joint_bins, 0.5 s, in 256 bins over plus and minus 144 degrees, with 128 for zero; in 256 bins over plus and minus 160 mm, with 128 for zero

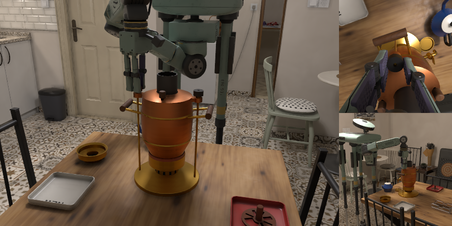R joints 55 119 -78 83 -62 104 -38, 734 -67 295, 0 0 -100, -95 30 0, 26. Torso joints 598. Base. Camera 1523 215 522, -91 -22 -35, -23 97 1

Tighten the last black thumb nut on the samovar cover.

128 127 128 128 127 128 182 38 129 128 128 128
